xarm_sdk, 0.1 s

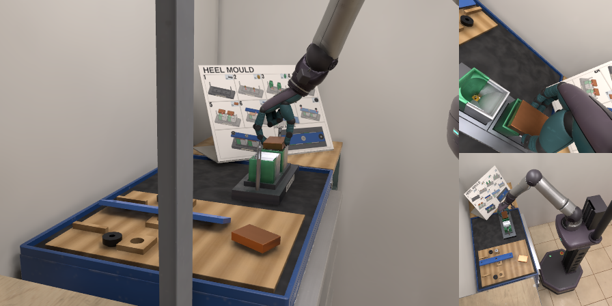R 513 -334 110, -5 -3 -100, 100 3 -5, 43, tips 15 17 124, 23 75 125, 6 75 126, -10 43 56, -22 42 51. Base. Camera 253 762 357, 32 -91 -25, -94 -34 3
arm.set_servo_cartesian([513.3, -334.1, 109.6, -176.9, 1.9, 91.6])
arm.set_gripper_position(380)
arm.move_thumb(15.2, 17.1, 124.4)
arm.move_index(23.1, 74.9, 125.3)
arm.move_middle(6.0, 75.0, 125.6)
arm.move_ring(-9.9, 43.2, 56.0)
arm.move_little(-21.8, 41.7, 50.9)
base.move(0.0, 0.0, 0.0)

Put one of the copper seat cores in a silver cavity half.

arm.set_servo_cartesian([514.3, -332.9, 108.2, -175.4, 2.8, 91.6])
arm.set_gripper_position(252)
arm.move_thumb(18.3, 50.4, 115.1)
arm.move_index(21.7, 58.0, 121.7)
arm.move_middle(5.6, 58.3, 120.4)
arm.move_ring(-10.1, 42.6, 55.7)
arm.move_little(-21.4, 41.7, 50.9)
